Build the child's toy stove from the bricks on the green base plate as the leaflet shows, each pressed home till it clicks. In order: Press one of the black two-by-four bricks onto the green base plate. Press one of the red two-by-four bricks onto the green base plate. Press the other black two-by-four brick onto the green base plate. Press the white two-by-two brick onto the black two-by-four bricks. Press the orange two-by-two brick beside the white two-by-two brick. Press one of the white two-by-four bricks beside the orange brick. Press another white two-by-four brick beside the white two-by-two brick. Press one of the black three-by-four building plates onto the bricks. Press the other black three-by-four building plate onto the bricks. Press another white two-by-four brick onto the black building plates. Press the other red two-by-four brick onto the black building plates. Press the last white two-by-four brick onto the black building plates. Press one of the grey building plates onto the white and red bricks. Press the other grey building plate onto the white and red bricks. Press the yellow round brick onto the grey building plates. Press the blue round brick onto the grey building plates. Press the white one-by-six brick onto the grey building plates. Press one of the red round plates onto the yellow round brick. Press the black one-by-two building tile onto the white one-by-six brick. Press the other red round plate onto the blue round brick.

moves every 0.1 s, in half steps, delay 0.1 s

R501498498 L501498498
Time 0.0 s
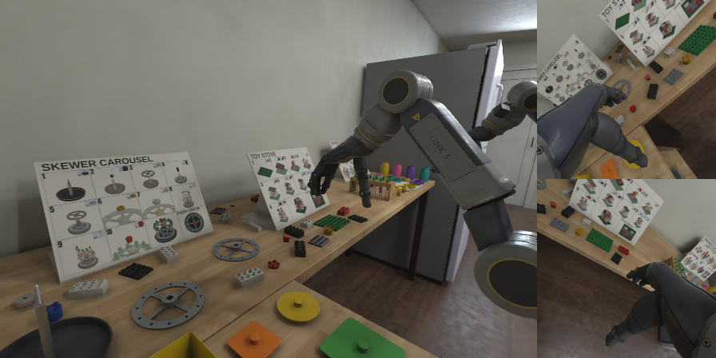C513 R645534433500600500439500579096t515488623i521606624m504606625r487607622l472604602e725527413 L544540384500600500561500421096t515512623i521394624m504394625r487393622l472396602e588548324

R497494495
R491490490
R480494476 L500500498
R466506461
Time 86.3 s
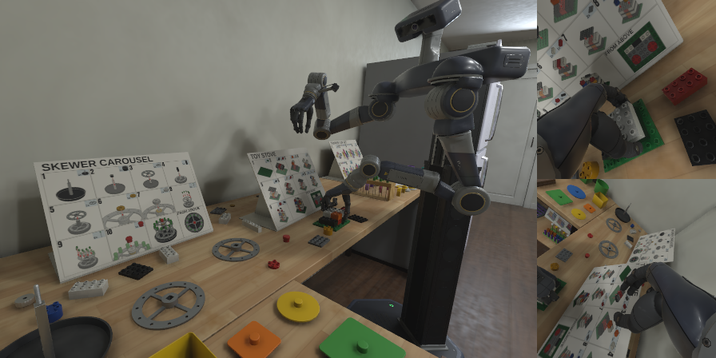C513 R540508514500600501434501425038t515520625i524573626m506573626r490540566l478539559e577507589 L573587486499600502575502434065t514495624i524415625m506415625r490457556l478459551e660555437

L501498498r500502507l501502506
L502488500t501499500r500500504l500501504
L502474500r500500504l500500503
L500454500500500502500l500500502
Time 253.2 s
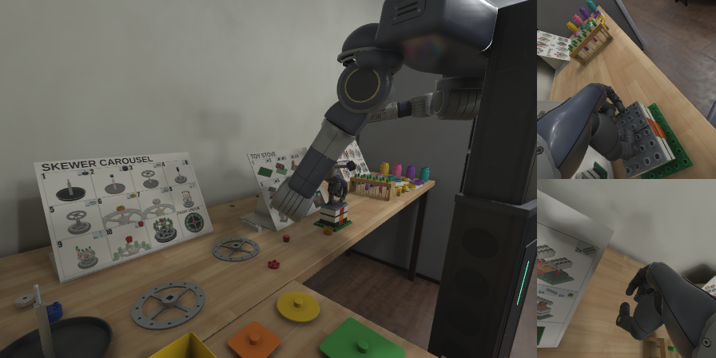C513 R576547564500600500448500586006t518532607i518562608m507544574r490540566l479539560e663480515 L573577484500600499429500430020t516478606i517430606m507455563r490457556l478458551e520549402

Lt500502500
Li500499500
hold
L500494498
L500488498t501497501i500502502m500501511r500502510l500502508
L499486504502500500500t501496501i500503502
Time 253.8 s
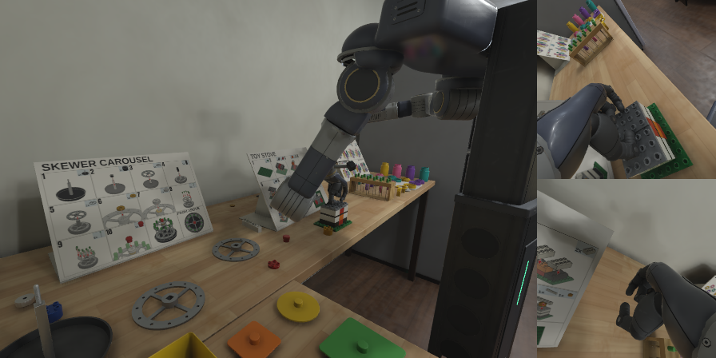C513 R576547564500600500448500586006t518532607i518562608m507544574r490540566l479539560e663480515 L573577484500600499429499430022t516479606i517428606m507455563r490458556l478458551e520549402

L500490508t501496500i500504501r500501508
L501496506t500497500i500505501
Lt500497500i500505500
Li501505500
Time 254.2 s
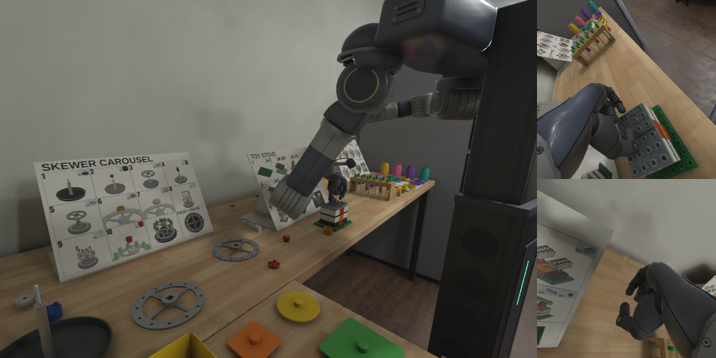C513 R576547564500600500448500586006t518532607i518562608m507544574r490540566l479539560e663480515 L573575486500600500429500430016t517475606i517432608m507456574r490460566l478461559e519548404

Lt501497500i501505500
Li501505500
Lt500497500i500505500
Lt499497500i500505500
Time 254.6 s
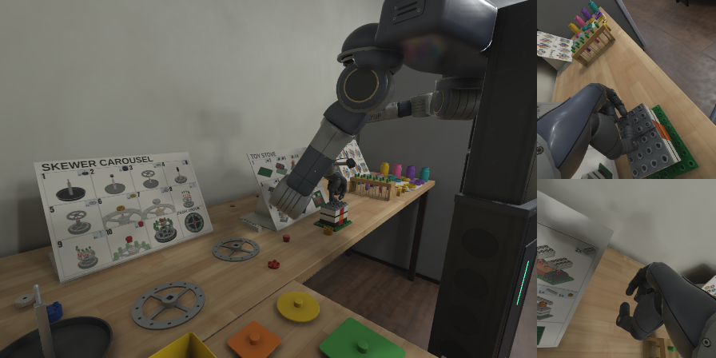C513 R576547564500600500448500586006t518532607i518562608m507544574r490540566l479539560e663480515 L573575486500600500429500430009t518471607i518439608m507456574r490460566l478460559e519548404

Lt500496500i501505500
L500502498t500496500i501505500
Lt500496500i500505500
L499502496t500496500i500505500
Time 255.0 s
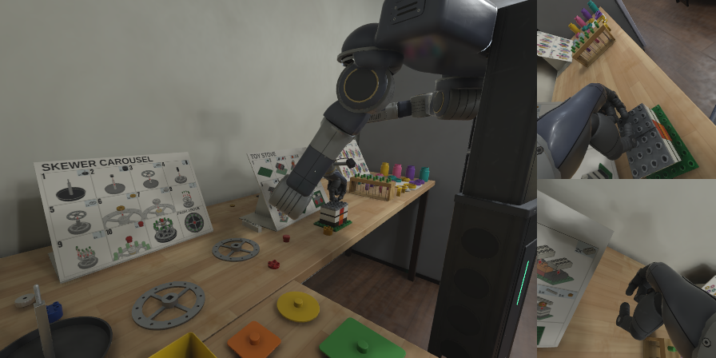C513 R576547564500600500448500586006t518532607i518562608m507544574r490540566l479539560e663480515 L573575486500600500429500430002t518467607i519445608m507456574r490460566l478460559e519548404

L501506496t500496500
L501512498t500496499
L500516498t500497500
L500520498500500502500t500497501
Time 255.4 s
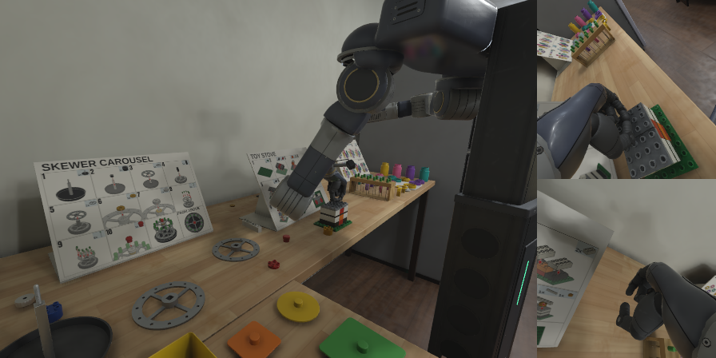C513 R576547564500600500448500586006t518532607i518562608m507544574r490540566l479539560e663480515 L573576486501600500429500430000t517462606i519449608m507456574r490460566l478460559e519548404

L500526498
L500532498
L500538498i500500501
L500540498t500498502
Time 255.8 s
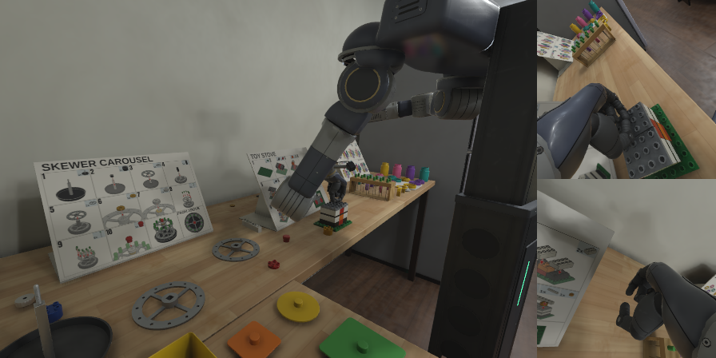C513 R576547564500600500448500586006t518532607i518562608m507544574r490540566l479539560e663480515 L573577486500600502429502430000t517461605i519449607m507456574r490460566l478460559e520548403

L500546498t500499502
Lt501502502i500499501
Lt501500502i500502501m500500498r500500498l501500499
Lt501497501i500504500m500500497r500500497l501500497
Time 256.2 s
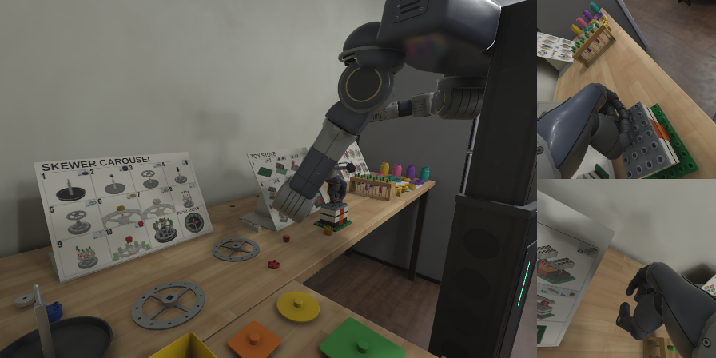C513 R576546564500600500448500586006t518532607i518562608m507544574r490540566l479539560e662480515 L573578486501600502429502430000t517461602i520450605m507456574r490460566l478460559e520549402

Lt501495501m500500497
L498536499m500500497r500500497
L498520499498500500500m500500497r500500497l501500498
L498504499500500500500t502495501l500500498e497500497
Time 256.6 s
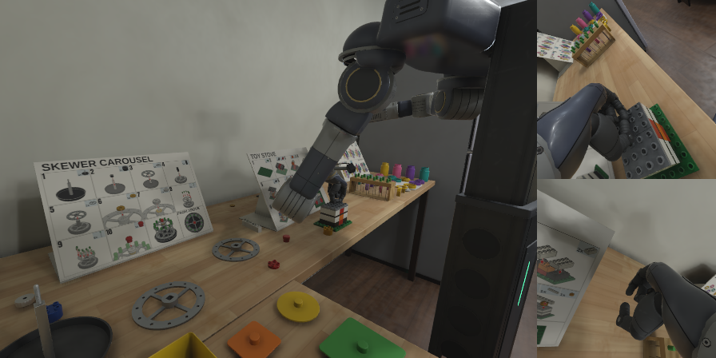C513 R576547564500600500448500586006t518532607i518562608m507544574r490540566l479539560e662480515 L573578486501600502429502430000t516462601i520450604m507456570r490460563l479460556e520549402

L500498498t502498502i500500501m499500500r500500499l500500499
L500494500t501503503i499493502m499501503r500500502l500500502
L500484498t501507504i499489502m500500505r500500504l500500503
L501476496t500507502i498490501m500500505r500500504l500500503
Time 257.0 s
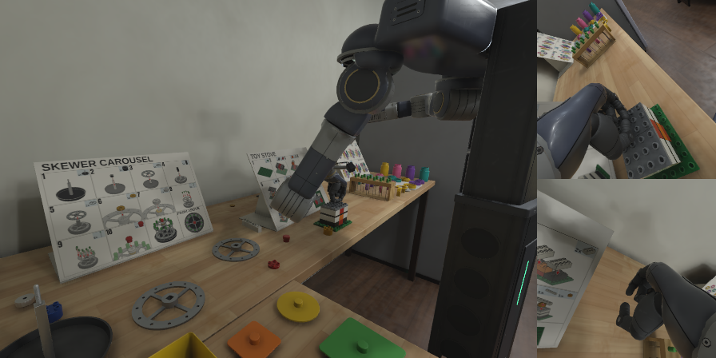C513 R576547565500600500448500586006t518532607i518562608m507544574r490540566l479539560e663480515 L573577486501600502428502430000t517461604i519449606m506456570r490460561l479460555e520549402

L501482496i499494501m500500502
Lm500500501r500500502l500500502
hold
hold
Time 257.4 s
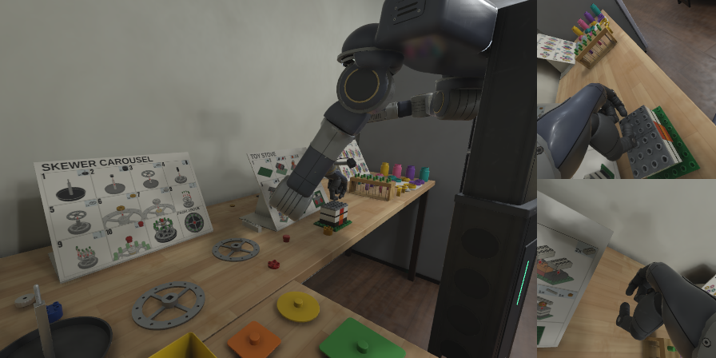C513 R576547564500600500448500586006t518532607i518562608m507544574r490540566l479539560e663480515 L573574486501600502429502430005t517468606i518439608m506457574r490460566l478461559e519548403

hold
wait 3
L499490496500498500500
L499478494500494500500
L497476488500486500500
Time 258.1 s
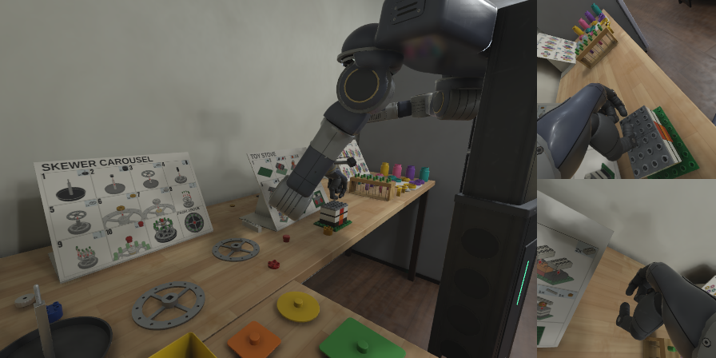C513 R576547564500600500448500586006t518532607i518562608m507544574r490540566l479539560e663480515 L573572486501600502430502429006t517468606i518439608m506457574r490460566l478460559e519548404

L494480485500478500500t500504500i499496500
L492488477500472500500t499511501i498487500
L490494474500466500500t499513501i498487500
L487498470500464502500t499509500
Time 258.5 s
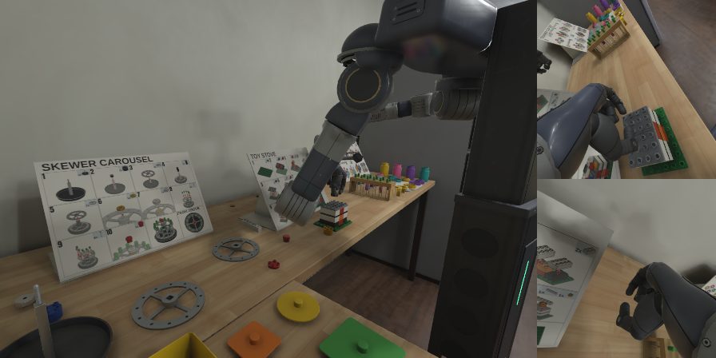C513 R576547564500600500448500586006t518532607i518562608m507544574r490540566l479539560e663480515 L572569482501600502444502417016t517475607i517431608m506457574r490460566l478460559e522550400

L484500467499464502500t500504500e548522451
L481504465498466500500e557520447
L478506466500470500500t500501500e553516448
L473504465500472500500e508502455
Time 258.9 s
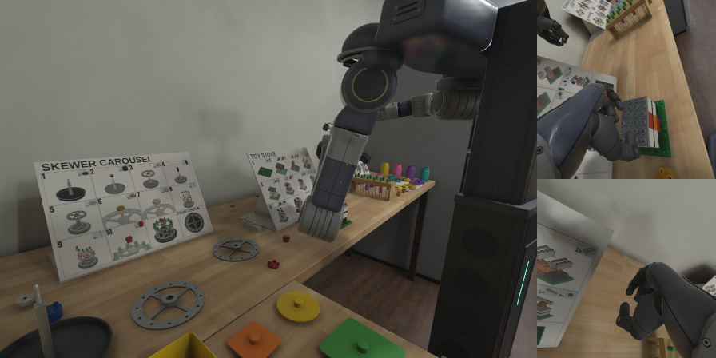C513 R576547564500600500448500586006t518532607i518562608m507544574r490540566l479539560e663480515 L568569475500600502468502405026t517481607i516425608m506457574r490460566l478460559e534556388

L468506460498472500500e453484458
L464512453498472500500e432472455
L458520444498470500500
L454526439498466500500
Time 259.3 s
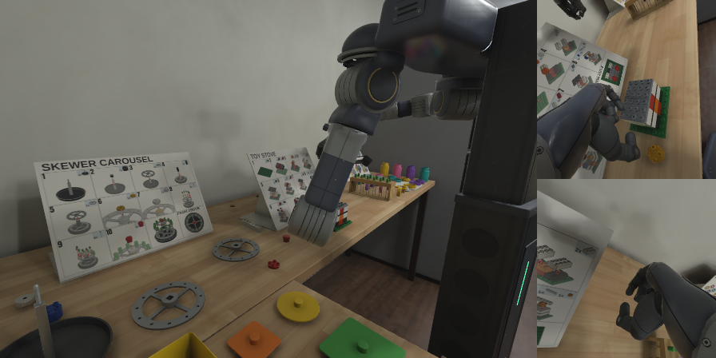C513 R576547564500600500448500586006t518532607i518562608m507544574r490540566l479539560e663480515 L560571467499600502490502401026t517482607i516425608m506457574r490460566l478460559e527553377

L467532448498468499500
L487540464498472499500e472474470
L506550480498474500500e477486499
L517556492498476500500e482496521
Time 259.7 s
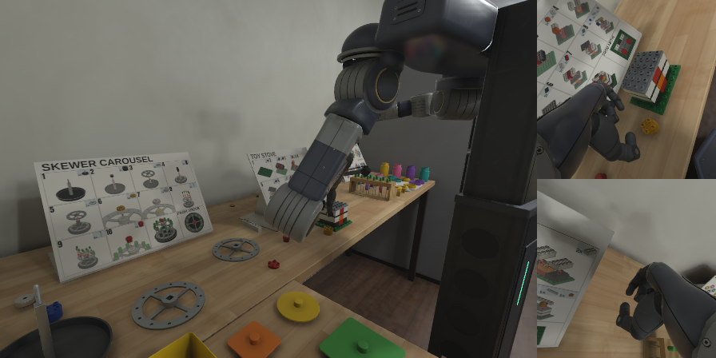C513 R576547564500600500448500586006t518532607i518562608m507544574r490540566l479539560e663480515 L554579457500600501514501401026t516482607i516425608m506457574r490460566l478460559e516544366

L518550496500482500500e486500528
L514536499500490500500e490500525
L506518499e494500516
L501504498500498500500
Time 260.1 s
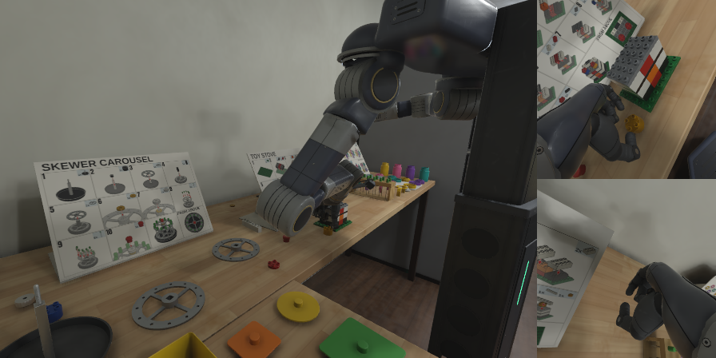C513 R576547564500600500448500586006t518532607i518562608m507544574r490540566l479539560e663480515 L558589456499600500525500403026t516482607i516425608m506457574r490460566l478460559e512543371

hold
hold
L500506500
L500512500500500498500e488494509
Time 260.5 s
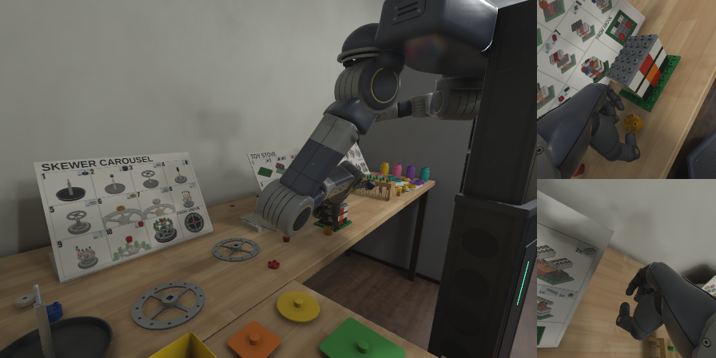C513 R576547564500600500448500586006t518532607i518562608m507544574r490540566l479539560e663480515 L558589456500600500526500403026t516482607i516425608m506457574r490460566l478460559e512544371

L501516498e482490512
L501520498e486492512
L501520498
L500516498
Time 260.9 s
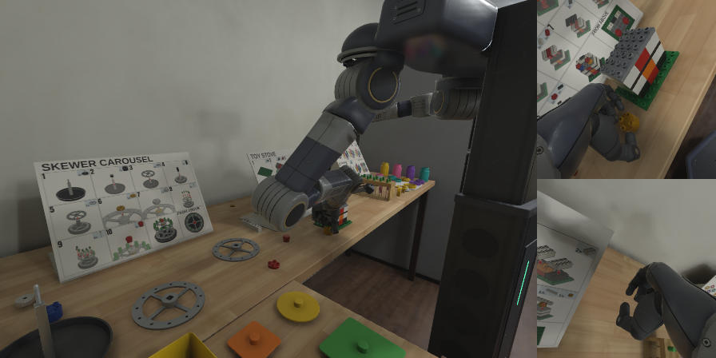C513 R576547564500600500448500586006t518532607i518562608m507544574r490540566l479539560e663480515 L558593457500600500526500403026t516482607i516425608m506457574r490460566l478460559e509542374

hold
hold
Lt500496500i500505500
Lt501495500i501505500
Li501505500
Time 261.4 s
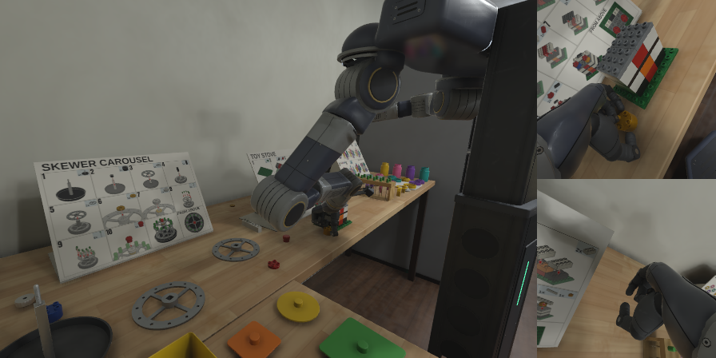C513 R576547564500600500448500586006t518532607i518562608m507544574r490540566l479539560e663480515 L558595457500600500526500403025t516481607i516426608m506457574r490460566l478460559e509542374

Lt500498500i501505500
Lt500499500i501505500
Lt500498500i501505500
Lt500499499i500503499
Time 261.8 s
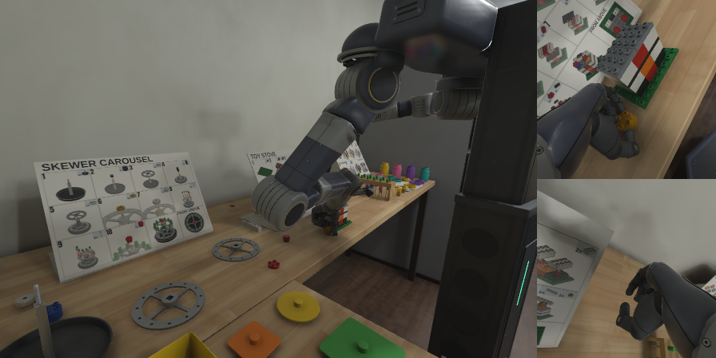C513 R576547564500600500448500586006t518532607i518562608m507544574r490540566l479539560e663480515 L558595457500600500526500403018t517477607i517432608m506457574r490460566l478460559e509542374

Lt500492497i501507496m500500498r500500498l501500498
Lt501486495i502512493m500500497r500500497
Lt501485495i502513493m500500497l501500497
Lt502484494i503516492m500500497r500500497
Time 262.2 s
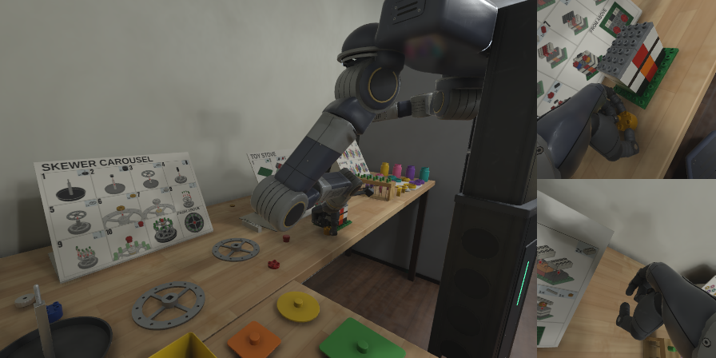C513 R576547564500600500448500586006t518532607i518562608m507544574r490540566l479539560e663480515 L558595457500600500526500403016t517475606i518434608m506456572r490460564l479460558e509542374

Lt501484494m500500497r500500497l500500498
Lt500489496i502512495m500500497r500500497l500500498
Lt500493498i501508497m500500497r500500497l500500498
Lm500500497r500500497l500499498
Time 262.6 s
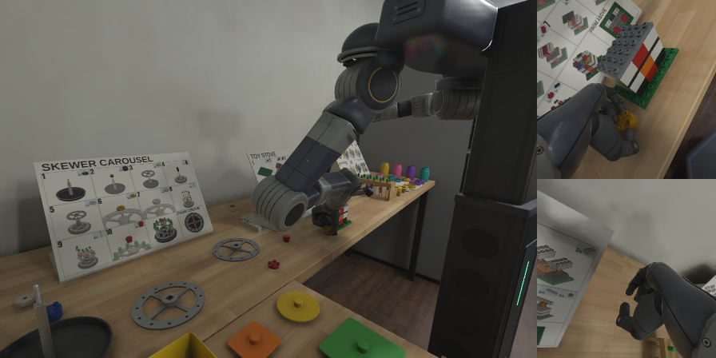C513 R576547564500600500448500586006t518532607i518562608m507544574r490540566l479539560e663480515 L558595457500600500526500403015t517475607i518433608m506456568r490460561l479460555e509542374

L501496498m500500497l500499498
L500482498m500500497r500499498l500499498
L500464498500498500500
L496440499500490500500
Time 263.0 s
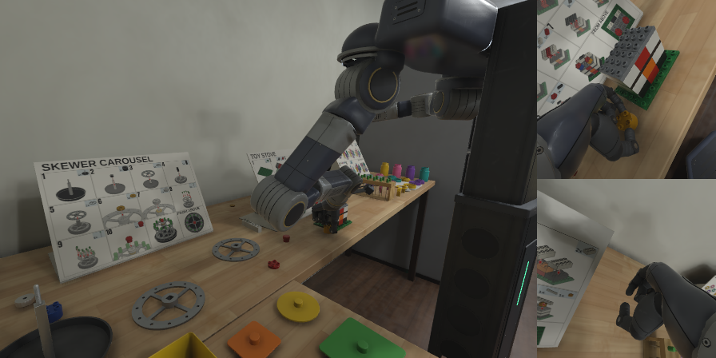C513 R576547564500600500448500586006t518532607i518562608m507544574r490540566l479539560e663480515 L558592457500600500526500403015t517475607i518433608m506456564r490460558l479459552e509542374

L493424504500482500500t500493497i501509496m500499499r499499499l500499499
L497424513500476502500t500492497i501510496
L502434524500472502500t501490496i502512495m500499499l500499499e589556530
L512448540500474500500t501488495i503513494r500499499e630564537
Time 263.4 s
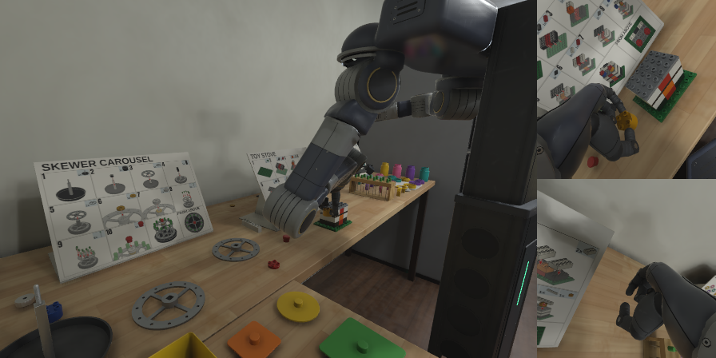C513 R576547564500600500448500586006t518532607i518562608m507544574r490540566l479539560e663480515 L557576459500600500540500408016t517475607i517433608m506455563r490459557l478458552e516547376

L525462554500476500500t501487494i503515493e666558538
L531480552500480502500t501485494i503516492r500498499e683536526
L533494543500486502500i502517492e686508511
L533498542500488502500e666486514
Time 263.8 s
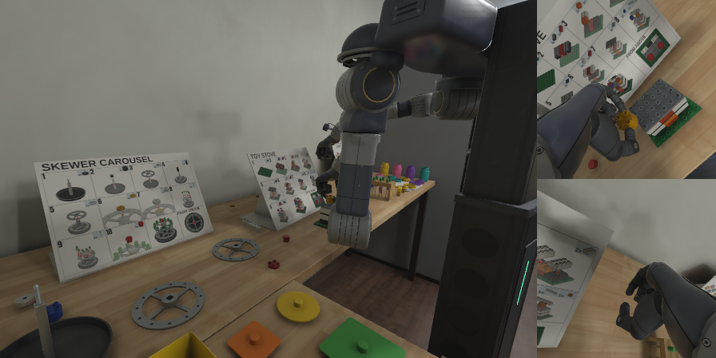C513 R576547565500600500448500586006t518532607i518562608m507544574r490540566l479539560e663480515 L562569470501600500555499416016t518475607i519433608m506455563r490458556l478458551e550558383

L541502542500486502500e631474524
L550508548502478501500e604468532
L556514544502476501500e579470530
L545514526502482501500
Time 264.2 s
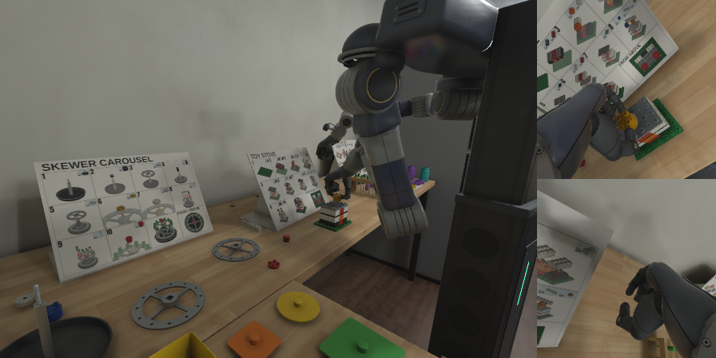C513 R576547564500600500448500586006t518532607i518562608m507544574r490540566l479539560e663480515 L572571480500600499566499425016t518475607i517433608m506455563r490457556l478458551e581553388

L527512510502490501500
L513506501502496500500i503516492
Lt500490496i502511495
Lt500494497i502509496
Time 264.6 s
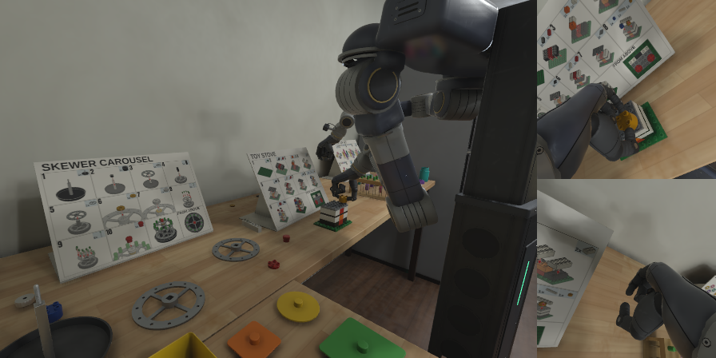C513 R576547564500600500448500586006t518532607i518562608m507544574r490540566l479539560e663480515 L577573483500600500571500430016t518475607i517433608m506455563r490457556l478458551e588550391

hold
hold
L497504497500502500500t499494497
L497508495
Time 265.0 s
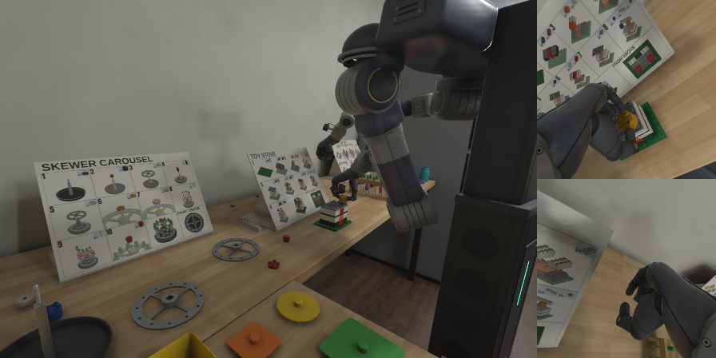C513 R576547564500600500448500586006t518532607i518562608m507544574r490540566l479539560e663480515 L577573483500600500571500430016t518475607i518433609m506455563r490457556l478458551e588550391

L499506494500502502500
L499504496
L500504498
L500504498
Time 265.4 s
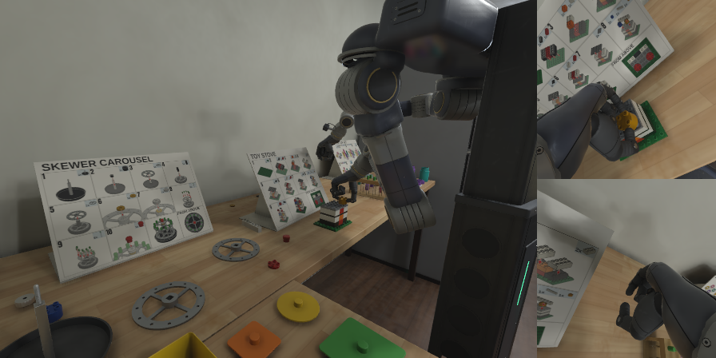C513 R576547564500600500448500586006t518532607i518562608m507544574r490540566l479539560e663480515 L577575482499600500570500429016t517475607i518433609m506455563r490457556l478458551e587551390

L500508498t500492497i501511495
L500512498t500491496i502512494
L498516499t500489496i502514494
L498518499t501487495i503515493
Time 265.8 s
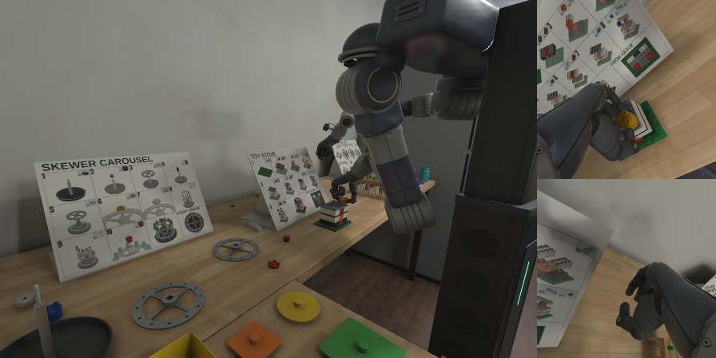C513 R576547564500600500448500586006t518532607i518562608m507544574r490540566l479539560e663480515 L577575482499600500570501429016t517475606i517433608m506455563r490457556l478458551e586551390

Lt501486495i503516493
Lt501485494i503517492
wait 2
L500506498
L499502496500500500500t500489496i502513495
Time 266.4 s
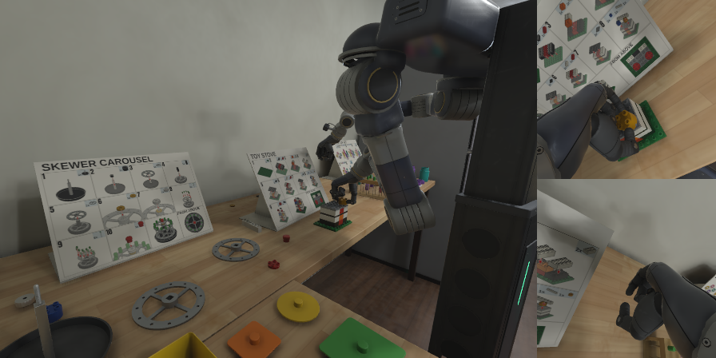C513 R576547564500600500448500586006t518532607i518562608m507544574r490540566l479539560e662480515 L577576483499600500570501429016t517475606i517433608m506455563r490457556l478458551e586551389

L499500496t500496499i501505499
Lt500501500i500499500
Lt500503500i500498500
Lt499504500i499497500
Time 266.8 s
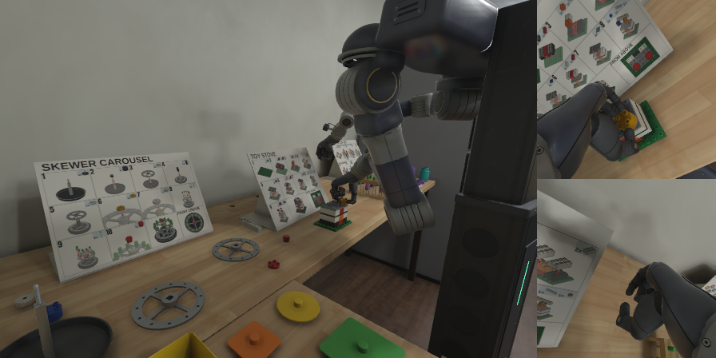C513 R576547564500600500448500586006t518532607i518562608m507544574r490540566l479539560e663480515 L577576482499600500570501428017t517475606i517432608m506455563r490457556l478458551e586551389

Lt499504500i499497500
L500500498t500501500
Li500498500m500501504r500502503l501502502
L500496498m500501506r500503504l500501503
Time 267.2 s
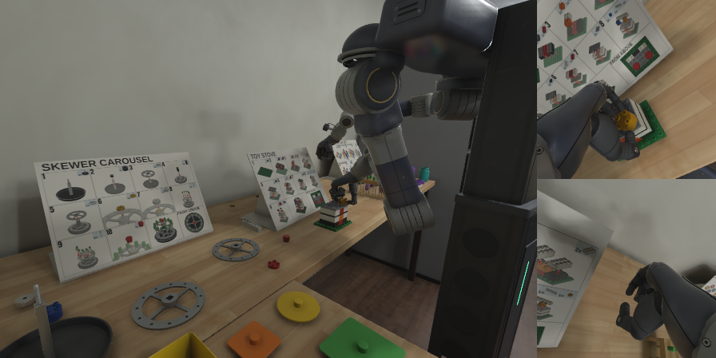C513 R576547564500600500448500586006t518532607i518562608m507544574r490540566l479539560e663480515 L577576483499600500570501429022t517479606i517429608m506455563r490457556l478458551e586551389

L500486498m500500506r500502506l501502506
L499478496m500500506l500501504
L499482496m500500505
Lm500501504r500500502l500500502
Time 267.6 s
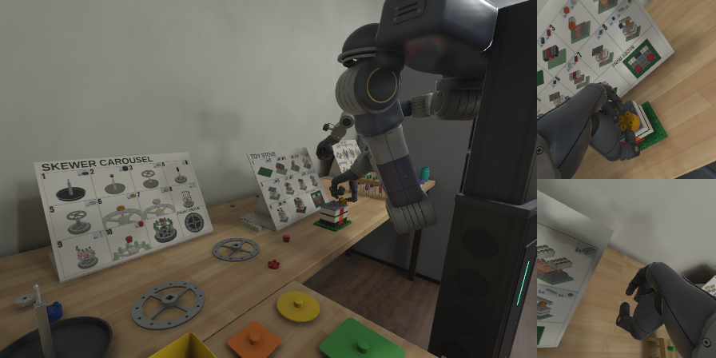C513 R576547564500600500448500586006t518532607i518562608m507544574r490540566l479539560e663480515 L577573482499600500570501429022t517478606i517428608m506456571r490460562l478460556e587551390

Lr500500502
L500500498m500500501r500500502
L500498498r500500502l500500501
L495490495502498500500r500500502
L485482487502494500500t499503500i499497499
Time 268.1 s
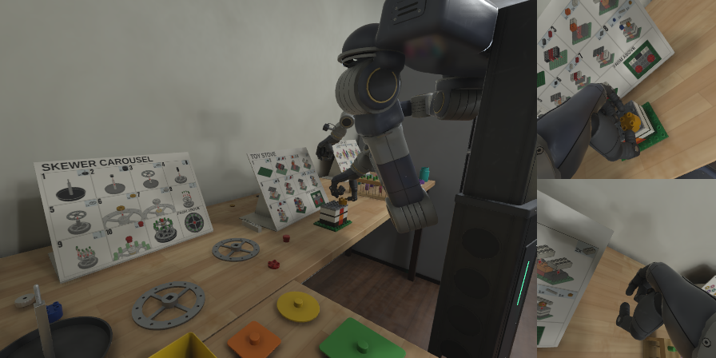C513 R576547564500600500448500586006t518532607i518562608m507544574r490540566l479539560e663480515 L577572482499600500570501429021t517478606i517428608m506457574r490460565l478460558e588550390

L465480473500486500500l501501501e489506497
L443486458500476500500e477510491
L423494446500470500500i500499500e465516484
L413500439498468500500e452520479
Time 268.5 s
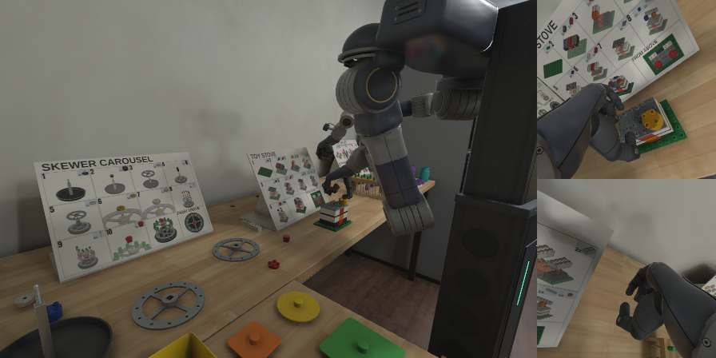C513 R576547564500600500448500586006t518532607i518562608m507544574r490540566l479539560e663480515 L567569476499600501579501439026t516481606i516425607m506456574r490460566l479461560e585552388

L411504437498470500500
L415506438500472500500
L430506447500476500500
L443504458498482500500e451508483
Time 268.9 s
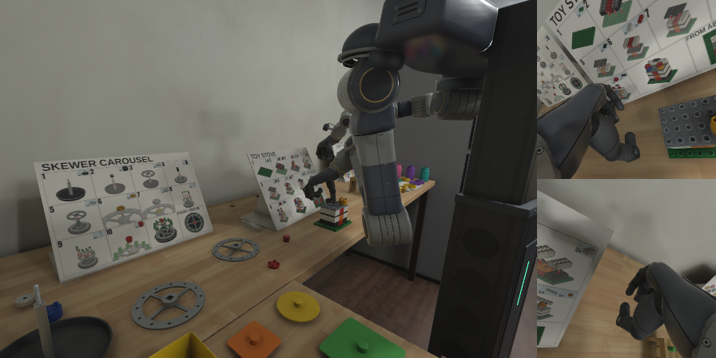C513 R576547564500600500448500586006t518532607i518562608m507544574r490540566l479539560e663480515 L548570463499600501591501458026t516481606i516425607m506456574r490460566l479461560e570556383

L450504463498484500500e505496478
L445506458500484500500e552486467
L429510445500480500500e568480465
L417512436498478500500e562478475
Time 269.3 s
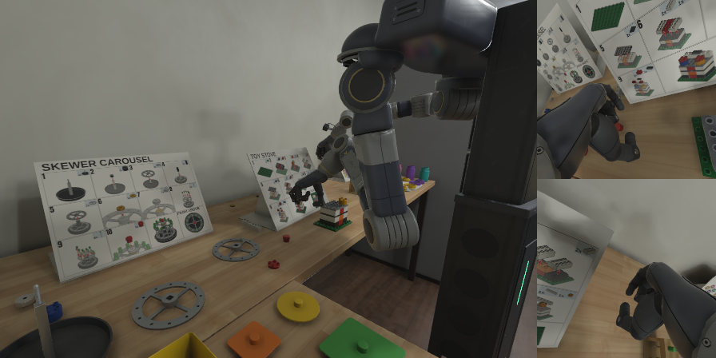C513 R576547564500600500448500586006t518532607i518562608m507544574r490540566l479539560e663480515 L536571454500600501596500471026t516481606i516425607m506456574r490460566l479461560e570556377

L410512433499480502500e551480488
L408510434500482502500
L410510435500482502500
L412512435500484500500
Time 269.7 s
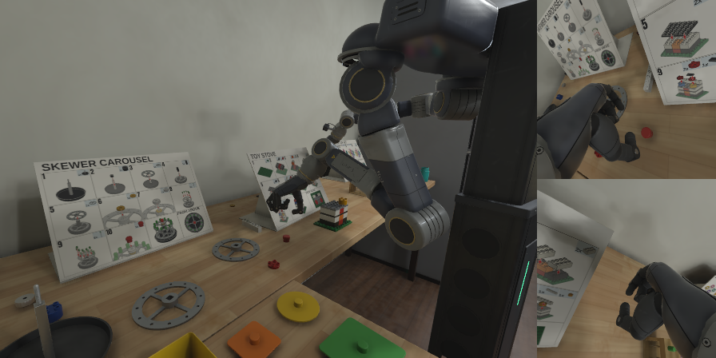C513 R576547564500600500448500586006t518532607i518562608m507544574r490540566l479539560e663480515 L516574440500600500599500485026t516481606i516425607m506456574r490460566l479461560e581552373

L412512435500486500500
L412510435500488502500
L414510434500490502500
L414510434500490502500
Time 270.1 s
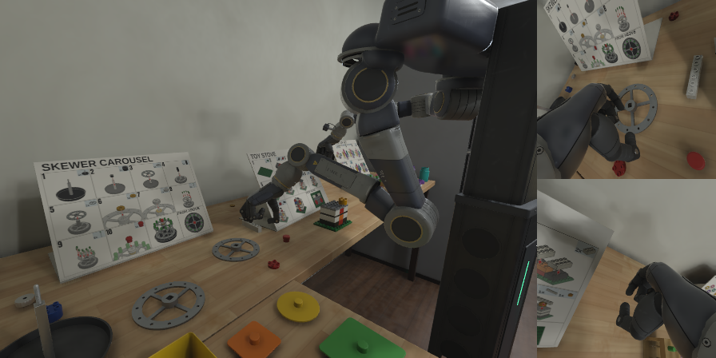C513 R576547564500600500448500586006t518532607i518562608m507544574r490540566l479539560e663480515 L496576426500600500600500495026t516481606i516425607m506456574r490460566l479461560e582552378

L414512434500490500500
L412512435500490500500
L412510435500490502500
L415510436499492502500
